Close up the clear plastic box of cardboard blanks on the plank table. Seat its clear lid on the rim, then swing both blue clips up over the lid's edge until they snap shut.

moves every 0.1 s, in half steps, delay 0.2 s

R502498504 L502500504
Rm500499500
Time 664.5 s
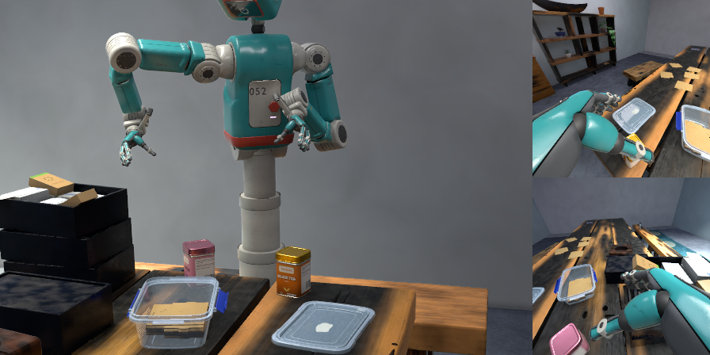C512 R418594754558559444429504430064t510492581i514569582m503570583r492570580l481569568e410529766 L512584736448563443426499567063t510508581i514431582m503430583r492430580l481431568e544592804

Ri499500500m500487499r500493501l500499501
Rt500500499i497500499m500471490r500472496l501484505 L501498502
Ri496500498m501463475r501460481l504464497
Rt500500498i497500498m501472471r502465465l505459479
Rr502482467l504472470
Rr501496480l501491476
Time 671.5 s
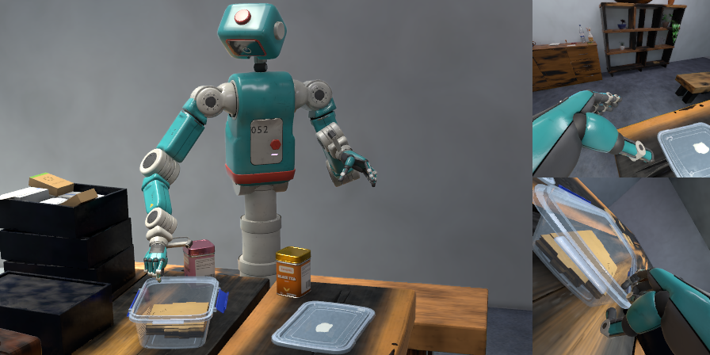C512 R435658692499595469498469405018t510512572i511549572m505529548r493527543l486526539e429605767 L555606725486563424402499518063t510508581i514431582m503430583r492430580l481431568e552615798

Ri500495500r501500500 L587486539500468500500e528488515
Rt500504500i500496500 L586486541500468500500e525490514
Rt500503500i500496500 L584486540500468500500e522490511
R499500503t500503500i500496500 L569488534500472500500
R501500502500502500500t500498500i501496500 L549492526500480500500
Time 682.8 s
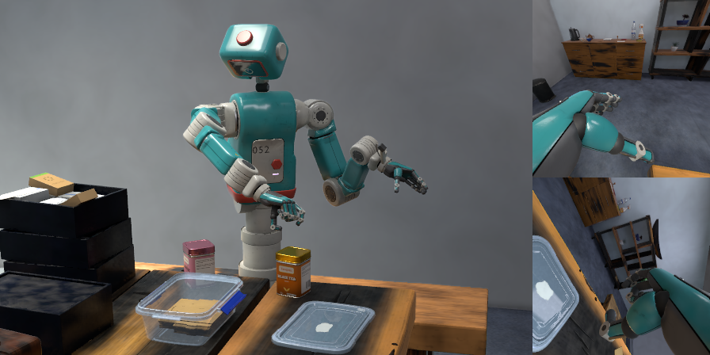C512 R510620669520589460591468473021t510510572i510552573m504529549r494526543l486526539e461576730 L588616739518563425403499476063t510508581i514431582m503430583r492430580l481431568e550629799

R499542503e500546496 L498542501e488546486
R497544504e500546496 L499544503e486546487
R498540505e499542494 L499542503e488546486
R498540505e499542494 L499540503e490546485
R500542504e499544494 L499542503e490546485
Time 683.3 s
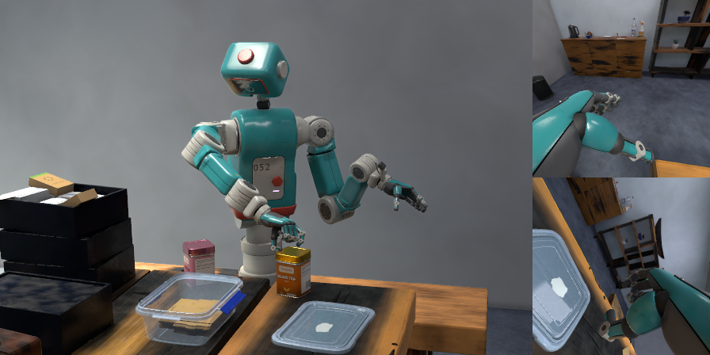C512 R510633669520590460591468473021t510510572i510552573m504529549r494526543l486526539e460587728 L588629739518563425403499476063t510508581i514431582m503430583r492430580l481431568e547642796

R499542503e499546494 L499544503e488546486
R497540504e499544494 L499542503e489546483
R498542505e499544494 L499542503e489546483
R500544504e499546494 L499544503e487546484
R500544504e499546494 L501544502e487544484
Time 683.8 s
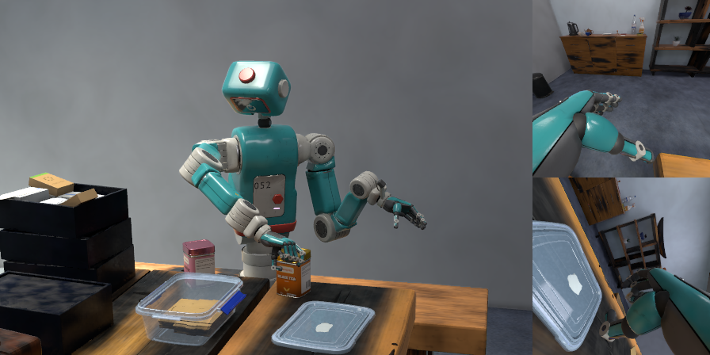C512 R510644669520590460591468473021t510510572i510552573m504529549r494526543l486526539e458597727 L588640739518563425403499476063t510508581i514431582m503430583r492430580l481431568e543654794

R499542503e499544494 L501542502e486544482
R499540503e499542494 L499542503e486544480
R500536504e499540494 L498538501e486544478
R498528505e497534495 L499530503e491540473
R497518504e500524496 L499520503e491530473
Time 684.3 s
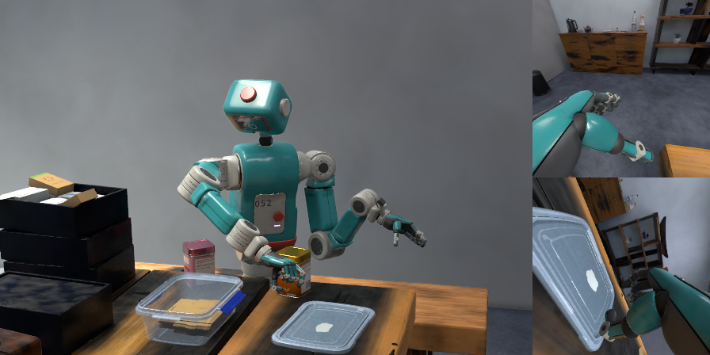C512 R510656669520590460591468473021t510510572i510552573m504529549r494526543l486526539e457608726 L588652739518563425403499476063t510508581i514431582m503430583r492430580l481431568e539666790

R499508503497500499500e504514498 L499510503e486514478
Le489500488
hold
hold
hold
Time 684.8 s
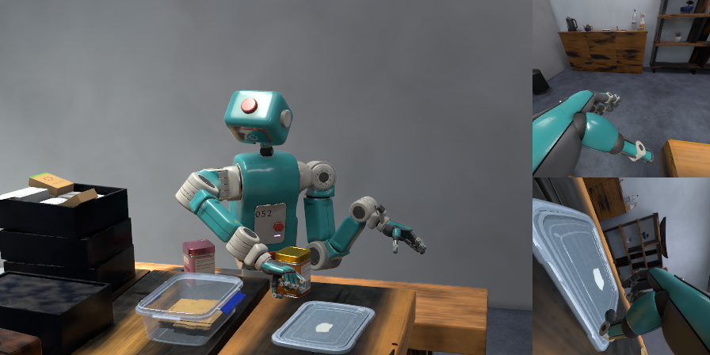C512 R510659669520589459591467474021t510510572i510552573m504529549r494526543l486526539e456612725 L588655739518563425403499476063t510508581i514431582m503430583r492430580l481431568e537673785

hold
R500510504503502505500
R500522504506506512500
R500534504510508520500
R502540504510508524500
R502538504508508521500
